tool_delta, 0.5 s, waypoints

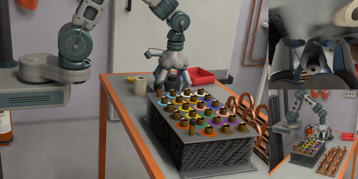R 164 472 1173, 0 100 0, 65 0 76, 75, tips 0 -47 157, 47 0 158, 0 47 157, -47 0 157. Base. Camera 531, 2 38 93, 100 -6 0

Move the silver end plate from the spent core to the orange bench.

R500500486500500500506t500497500i503500500m500504500r496500500 B500500500
